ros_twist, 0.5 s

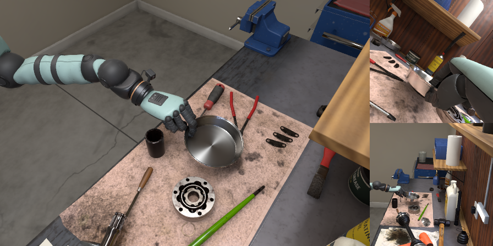R 571 239 75, 56 8 -82, 81 11 57, 0, tips 15 41 124, 21 54 125, 5 53 126, -12 41 57, -27 38 52. Base. Camera 821 -86 615, -40 48 -78, 78 62 -1

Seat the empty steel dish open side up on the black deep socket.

twist: {linear: {x: -0.126, y: -0.077, z: 0.112}, angular: {x: 0.01, y: -0.20, z: 0.08}}
gripper: {position: 0.000}
thumb: {thumb_x: 0.000, thumb_y: 0.000, thumb_z: 0.000}
index: {index_x: 0.000, index_y: 0.000, index_z: 0.000}
middle: {middle_x: 0.000, middle_y: 0.000, middle_z: 0.000}
ring: {ring_x: 0.000, ring_y: 0.004, ring_z: -0.002}
little: {little_x: -0.001, little_y: 0.002, little_z: -0.002}
cmd_vel: {linear: {x: 0.000, y: 0.000}, angular: {z: 0.000}}
